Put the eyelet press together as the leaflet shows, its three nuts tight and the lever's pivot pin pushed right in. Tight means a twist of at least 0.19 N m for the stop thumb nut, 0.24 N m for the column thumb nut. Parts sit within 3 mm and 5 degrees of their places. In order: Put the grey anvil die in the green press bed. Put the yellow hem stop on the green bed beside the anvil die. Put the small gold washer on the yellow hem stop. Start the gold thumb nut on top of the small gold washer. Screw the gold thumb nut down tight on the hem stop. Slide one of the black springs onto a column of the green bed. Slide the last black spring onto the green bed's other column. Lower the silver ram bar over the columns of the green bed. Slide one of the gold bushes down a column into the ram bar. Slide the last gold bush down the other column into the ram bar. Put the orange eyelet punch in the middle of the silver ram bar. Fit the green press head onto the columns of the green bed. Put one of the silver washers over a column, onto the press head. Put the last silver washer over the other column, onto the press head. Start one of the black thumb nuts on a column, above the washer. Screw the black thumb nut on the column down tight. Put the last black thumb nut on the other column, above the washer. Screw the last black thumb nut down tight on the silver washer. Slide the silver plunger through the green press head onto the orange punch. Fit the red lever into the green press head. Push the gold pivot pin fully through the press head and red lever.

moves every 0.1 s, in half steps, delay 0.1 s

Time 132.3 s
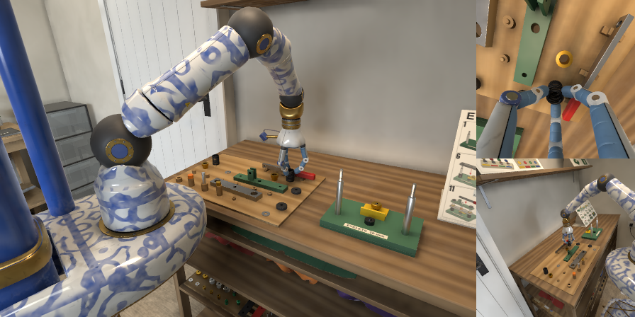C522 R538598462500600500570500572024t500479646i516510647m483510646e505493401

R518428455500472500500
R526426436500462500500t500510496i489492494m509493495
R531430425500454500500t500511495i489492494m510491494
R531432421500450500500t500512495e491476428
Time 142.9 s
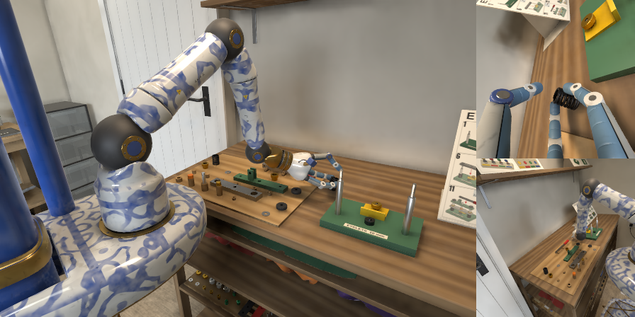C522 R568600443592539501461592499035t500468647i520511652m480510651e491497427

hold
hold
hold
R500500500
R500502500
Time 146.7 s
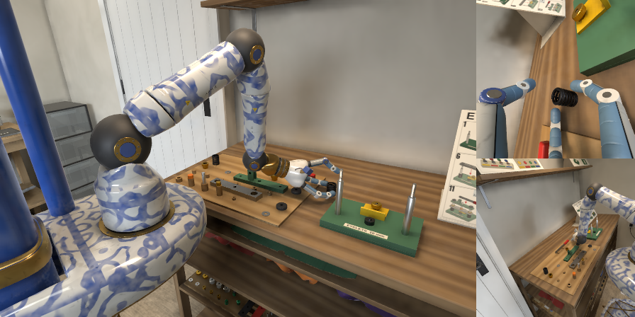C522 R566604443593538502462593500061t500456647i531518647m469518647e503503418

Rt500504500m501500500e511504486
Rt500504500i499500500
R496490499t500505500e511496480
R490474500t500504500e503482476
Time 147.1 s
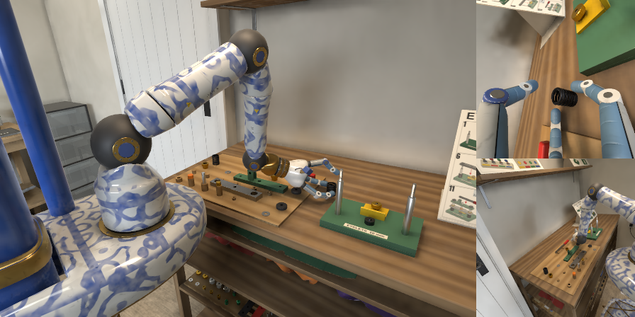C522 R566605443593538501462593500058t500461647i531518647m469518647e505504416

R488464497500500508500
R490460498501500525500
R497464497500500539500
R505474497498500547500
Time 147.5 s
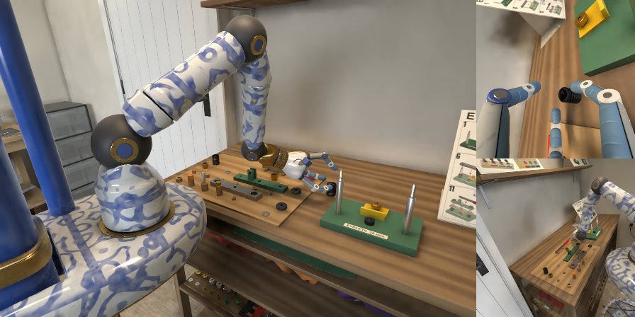C522 R563598443589545501455589500054t500465647i530518647m470518647e502495409

R508482500499500551500
R508484500501500553500
R510484500501500553500
R514484501501500553500
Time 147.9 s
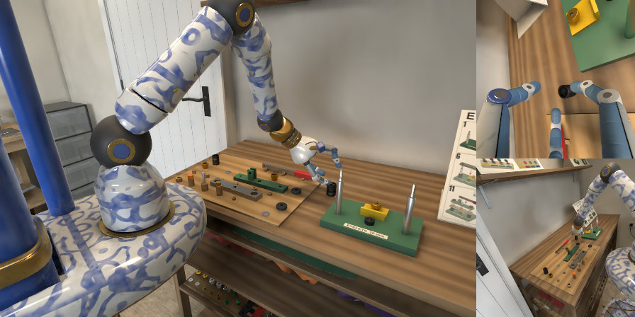C522 R564594442563577500423563499054t500465647i530518647m470518647e496482399

R514486501501498553500
R513488499501498553500
R511490498501500553500
R509492498501500551500
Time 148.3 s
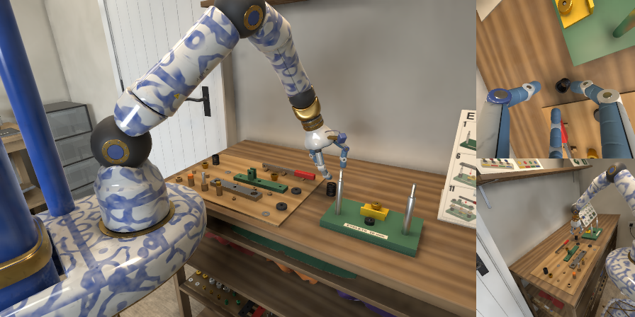C522 R566591442530595500405530499054t500465647i530518647m470518647e506489387

R507494497501498543500
R505496497499498533500
R503498497500500520500
hold
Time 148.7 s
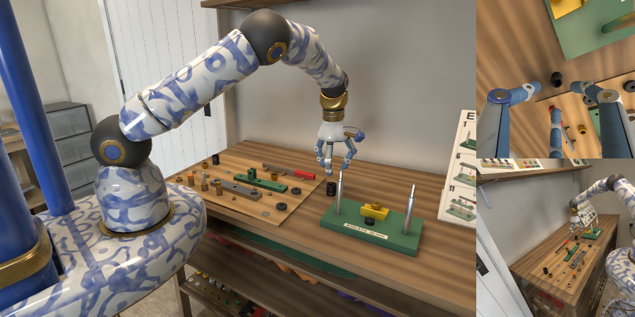C522 R567590442502600501400502498054t500465647i530518647m470518647e513500386

hold
hold
hold
R500502500498508500500t500505500i495497500m504497500
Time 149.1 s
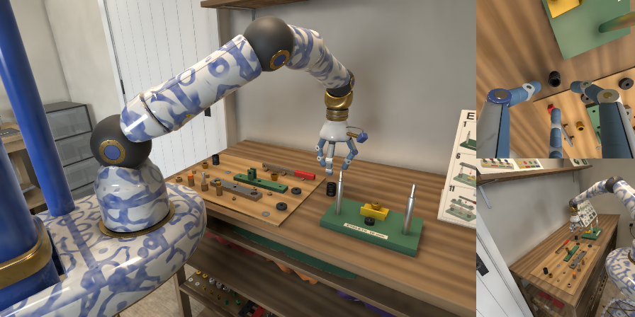C522 R567590442500600501400500498054t500465647i530518647m470518647e513500386

R500504500498516500500
R500506500500524500500t500505500m504497500
R500508500500530500500t500508498i490494497m510494497
R500508500500534500500t500501500i499499500m501499500
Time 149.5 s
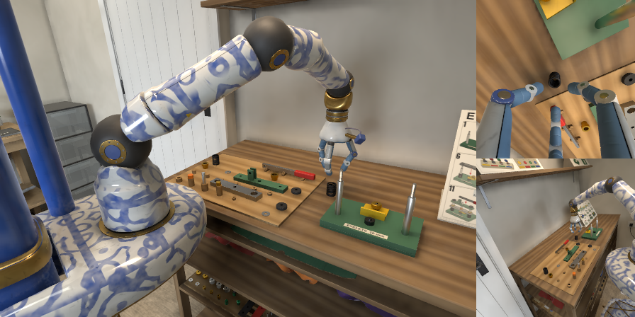C522 R567591442500600500400500510045t500470647i526515647m473515647e513500387

R500508500500538502500
R500508502500538502500i504502501
R502510500500536500500
R502510500500536500500
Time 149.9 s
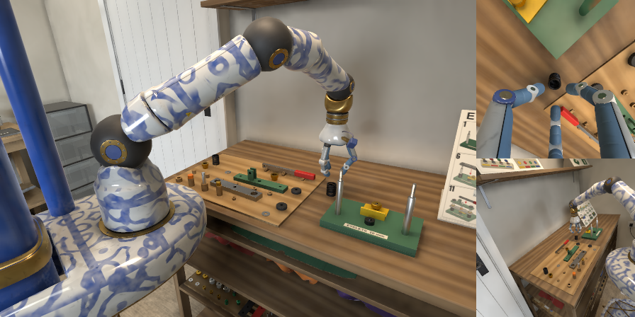C522 R567593442500600500408500540041t500471647i524514647m475514646e513500389

R500510500500538500500
R500510500500538500500e502504502
R500508500500536500500e507510495
R502508500500536500500e507510497
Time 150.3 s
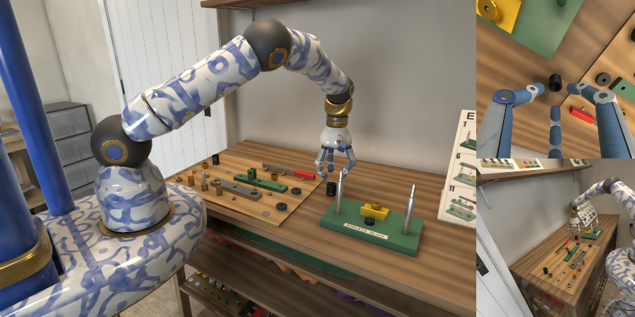C522 R567595442500600500423500564042t500471647i525515647m475514647e513501390

R500510500500538500500
R500510500500538500500
R500508502500536500500e503506503
R502514500498532502500e509516498
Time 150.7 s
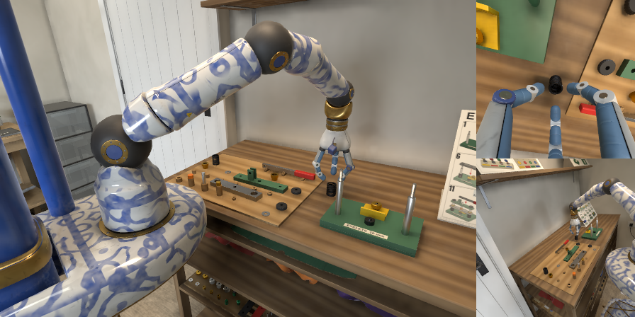C522 R567598442500600500445500583042t500471647i525515647m475514647e514502390

R502522500500526500500
R500530500500516500500
R498532500
R500520500
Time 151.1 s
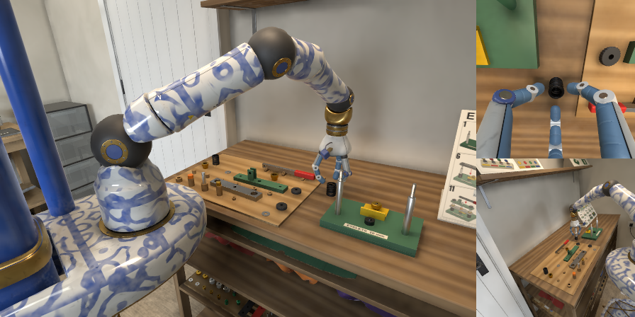C522 R567603442499600500459500591042t500471647i525515647m475514647e516506391

R500508500
hold
hold
Rt500503500i497498500m502499500
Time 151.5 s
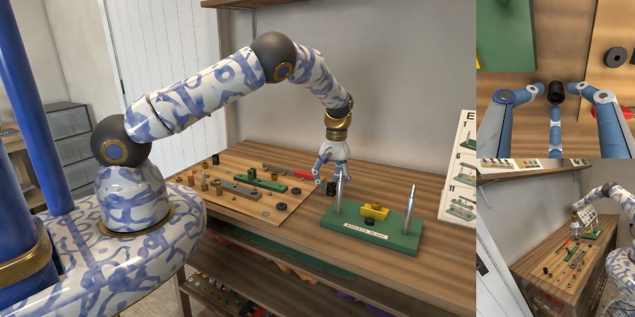C522 R567605442499600500459500591042t500471647i525515647m475514647e516507391

Rt500505500i495497500m504498500
Rt500505500m504498500
Rt500505500i495497500m504498500
Rt500505500i495497500m504498500
Rt500505500i495497500m504498500
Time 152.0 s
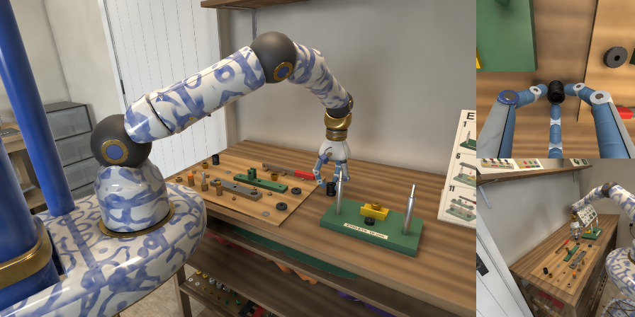C522 R567605442499600500459500591030t500478647i519511647m479512647e516506391

Rt500505500i498499500m504498500
Rt500501499i498499499m501500499
Rt500505497i493496496m506497497
Rt500508496i488493494m510494495
hold
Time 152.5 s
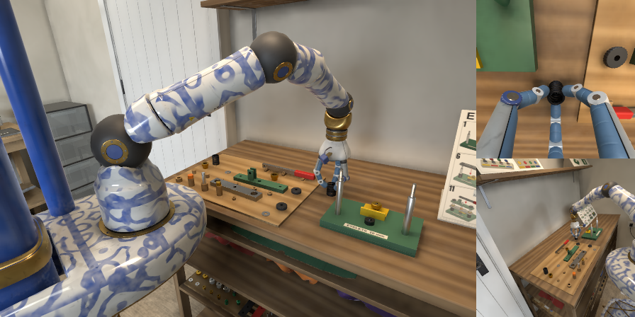C522 R567605442499600500459500591025t500480646i517510647m482511646e516506391

hold
R500494500i490494495
R498480498
R499460496
R497438487
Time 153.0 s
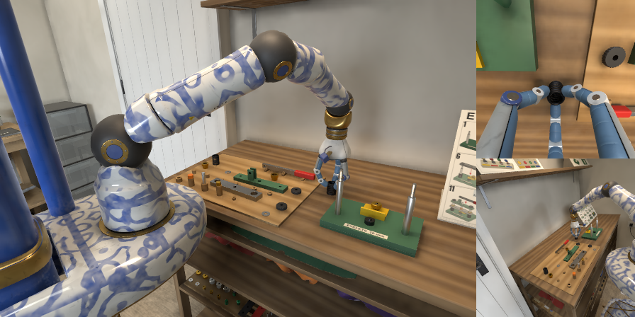C522 R567602442499600500459500591024t500480646i517510646m482510646e515504390

R495422476
R494412462t500509496i488493494m512494494
R492408451t500510496i487492494m513493494
R491408449t500511496i486491493m514493494e470452450
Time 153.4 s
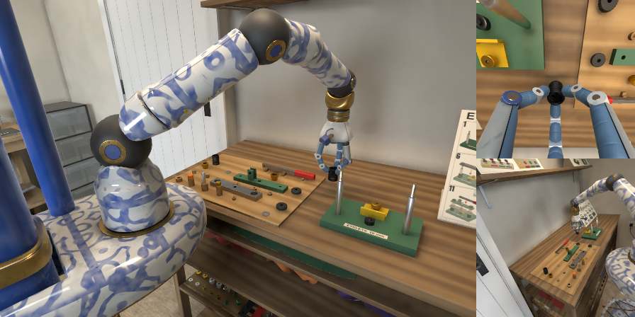C522 R566585436500600500459500591024t500481646i517510646m482510646e509492383

R489408446e473460447
R490412441500502502500e467460452
R489420436i486492493m513492493
R487448428
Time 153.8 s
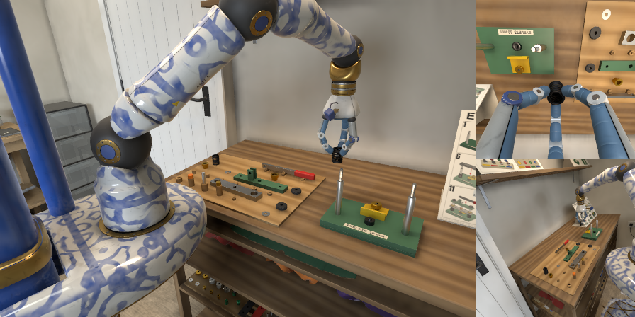C522 R564567425500600500460500591023t500481647i517509647m482510646e503485375

R486478423
R489502436
R493510458
R496508479
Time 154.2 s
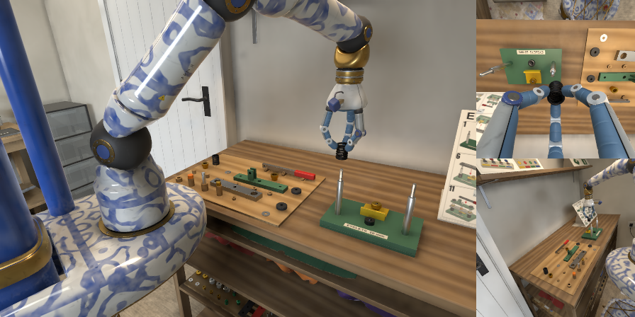C522 R562561410500600500460500592023t500481647i517509647m482510646e496479366

hold
hold
hold
R500518498
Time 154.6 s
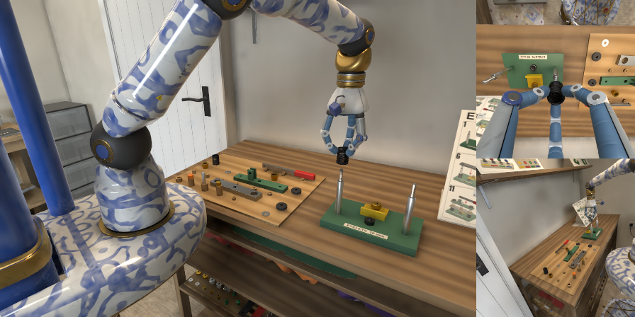C522 R561562407499600500460500592023t500481647i517509647m482510646e496478365

R500538498
R500556500
R500568500
R500574500
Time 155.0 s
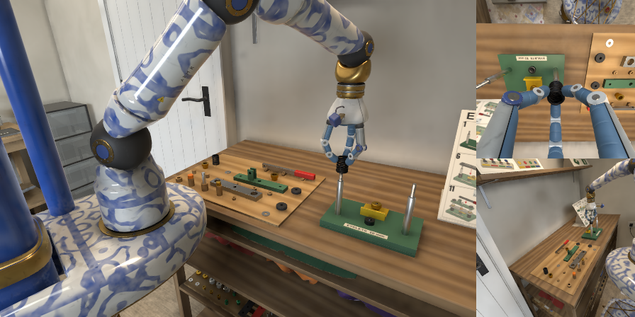C522 R561572407499600500460500592023t500481647i517509647m482510646e499482364

R500576500
R500576500
R498572500500502498500
R500556500
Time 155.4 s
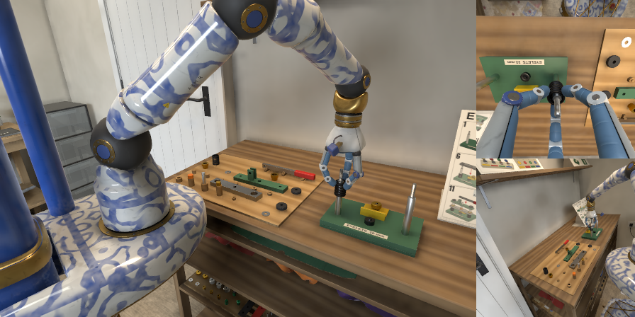C522 R561589407499600500460500592023t500481647i517509647m482510646e505488365

R500540500
R500532500
R498524500e509516496
R500512500
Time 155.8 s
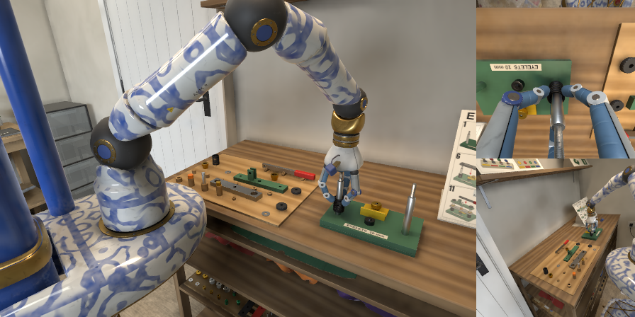C522 R561598407499600500460500592023t500481647i517509647m482510646e508492365

R500504500
hold
hold
R500500500
hold
hold
R500500500
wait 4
Ri486493494m512493494
Rt500505498i493497498m506496498
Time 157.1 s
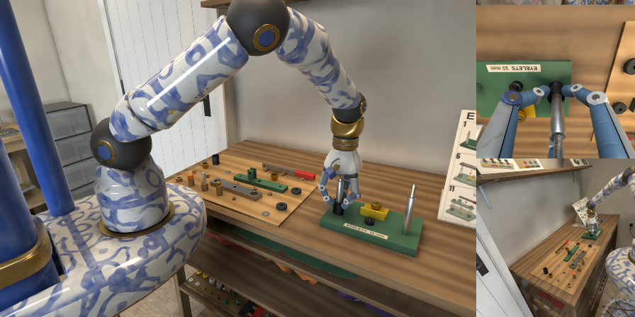C522 R561599407500600500460500592023t500481647i517509647m482510646e508492365

R500502500t500499500i500499500m500500501
Ri501500500m499500500
Rt500498500i501500499m499501499
Rt500498500i502501499m499501499
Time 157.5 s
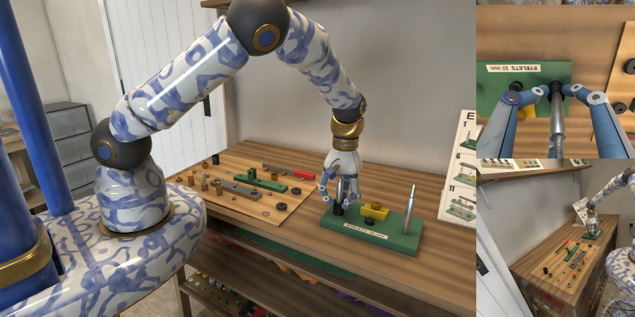C522 R561599407500600500460500592027t500479647i518510647m481511647e508492365

Rt500497499i503502499m498502499
Rt500493500i506504500m494504500
Rm495503500
hold
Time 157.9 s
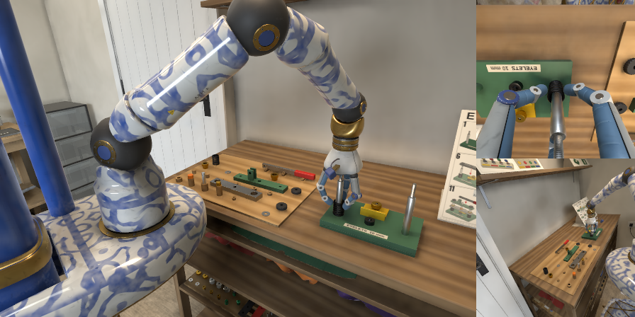C522 R561599407500600500460500592037t500473647i523513647m477514646e508492365

hold
hold
hold
R500490500
R500472500
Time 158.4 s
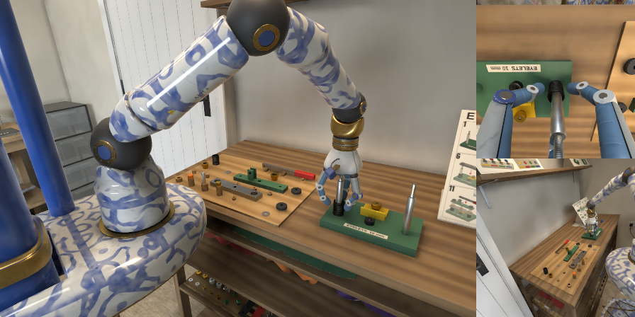C522 R561598407500600500460500592042t500471647i525514647m475515646e507492365

R500448500
R500428500
R498412500
R500402498
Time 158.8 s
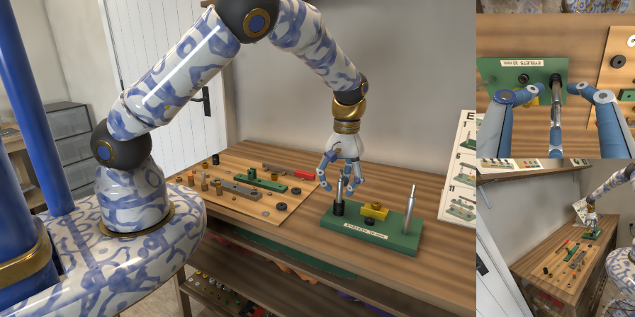C522 R561583407500600500461500592042t500471647i525514647m475515646e502485364

R500402500
R500410500
R500428500
R500448500
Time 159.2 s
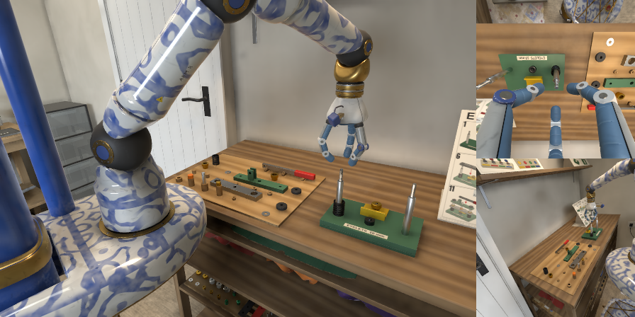C522 R561564407500600500461500592042t500471647i525514647m475515646e495478365

R500470500
R500488500
hold
hold
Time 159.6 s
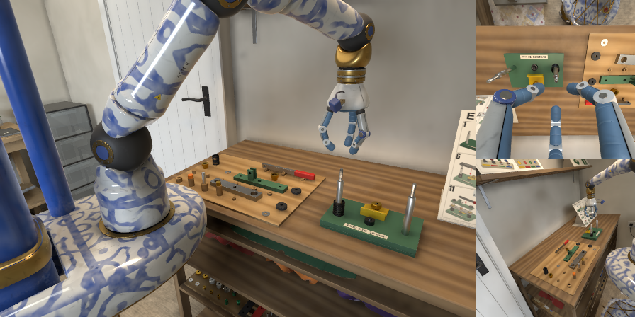C522 R561560407500600500461500592042t500471647i525514647m475515646e494478365

hold
R496502509500498502500
R483506529500494502500
R470512555501488504500
R453516576501480506500e510506521
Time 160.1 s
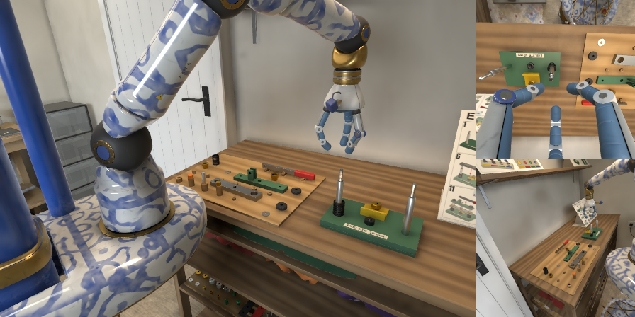C522 R557562413498600500456499590042t500471647i525514647m475515646e495478367

R443518592499472506500
R440520599498460500500
R447520601496444489500e496494554
R467516597493424478500e486488563
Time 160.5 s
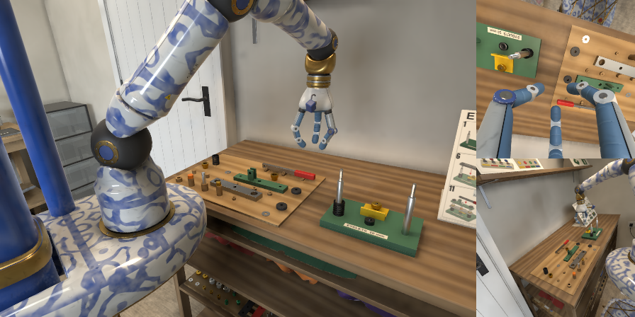C522 R547566432498600498436500576042t500471647i525514647m475515646e497479373

R487506599491406465500e475484566
R495496609487388456500e463480568
R490482623482372449500e453476567
R473470642479360444500e443472565
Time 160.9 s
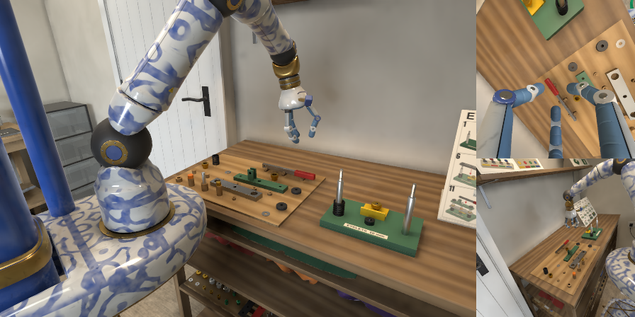C522 R544565459532595500405532497042t500471647i525514647m475515646e489475392

R447458658474352441500e434472561
R414448670469344436500e425472555
R377444672466338429500e417472545
R336444663463334424500e413472534
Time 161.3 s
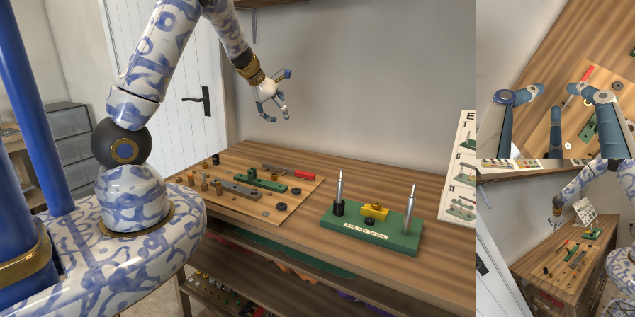C522 R530557491554579528472549418042t500471647i525514647m475515646e479471402

R299448645462334418500e411474522
R266456617466334413500e412476510
R243466581471334408500e417478496
R235474551481336410500e426482492
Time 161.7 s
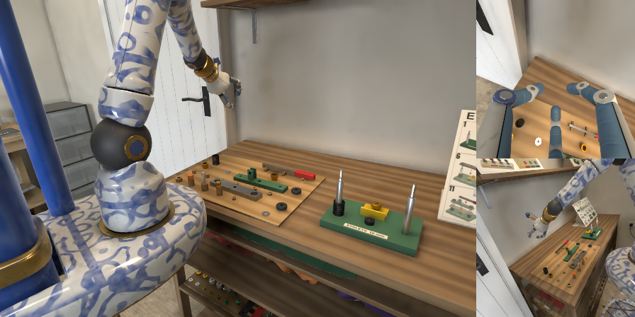C522 R483546521535563570589503454042t500471647i525514647m475515646e460465408

R267482537492352431500e450492505
R340492539495384466500e477510530
R424510539485420493500e501522551
R484526527475444501500
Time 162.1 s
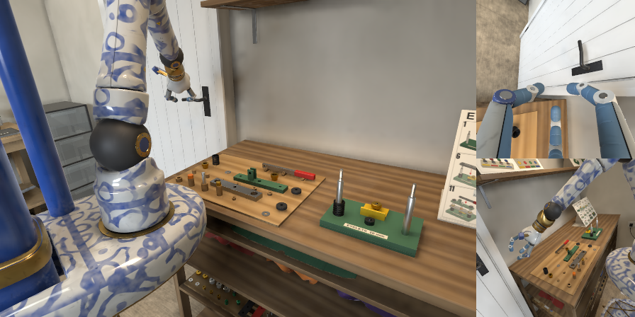C522 R437545531481565574578464552042t500471647i525514647m475515646e448465413

R522542505464460498500
R542552485457472491500
R558554470452480484500
R572550460451488479500
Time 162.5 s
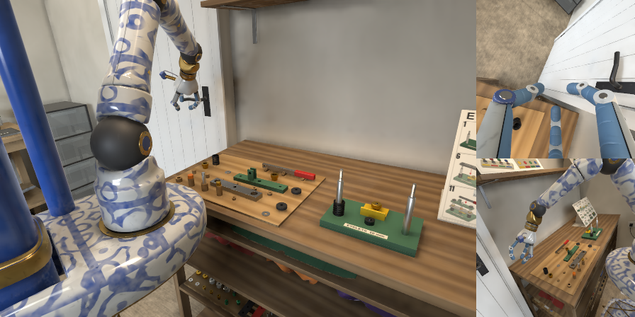C522 R444556527471585544560480577042t500471647i525514647m475515646e449473425

R579540456454494476500
R577528455456498474500
R572518458461504473500
R563510465469506475500
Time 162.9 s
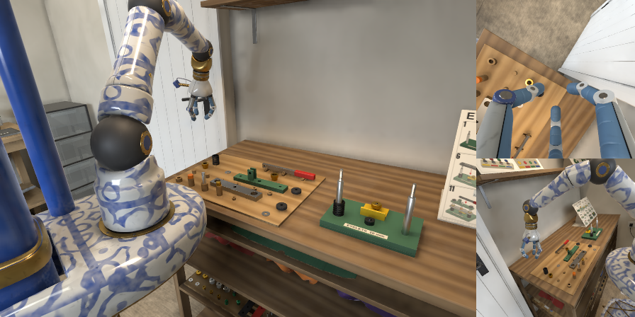C522 R461563517488598514556495582042t500471647i525514647m475515646e448479433

R551504470476506480500
R540500478481504486500
R523498487488504489500
R510500494
